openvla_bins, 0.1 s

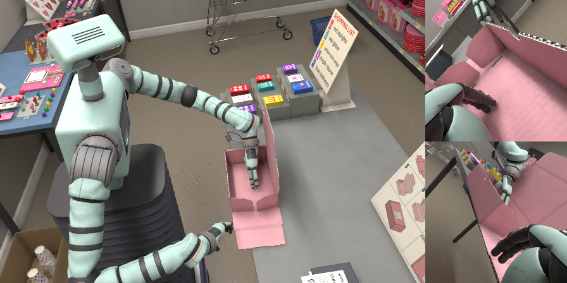R 31 309 1219, 29 54 79, 50 -79 36, 54, tips 13 6 105, 18 73 105, 3 73 105. L 145 131 1431, 13 78 61, -9 -61 79, 81, tips 13 11 103, 18 -89 104, 4 -89 105. Base. Camera 1832, -12 -77 -63

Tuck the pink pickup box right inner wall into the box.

128 128 128 128 128 128 169 128 128 128 128 128 128 128 128 128 128 128 128 128 128 128 255 128 128 128 128 128 128 128 128 128 128 128 128
